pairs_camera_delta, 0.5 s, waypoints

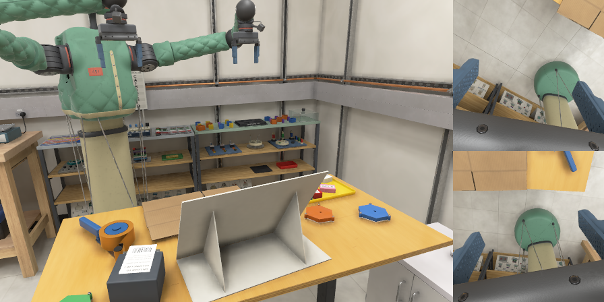R -350 -292 970, 3 95 30, -83 19 -53, 110. L 89 -409 1314, 3 95 30, -83 19 -53, 110. Base. Camera 570, -3 -95 -30

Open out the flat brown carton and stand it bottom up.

R: position x=+0 y=+0 z=+0 rotation rx=+0.0 ry=+0.0 rz=+0.1 | L: position x=+0 y=+0 z=+0 rotation rx=+0.0 ry=+0.0 rz=-0.1 | base forward=+29 left=+85 turn_left=-3.6
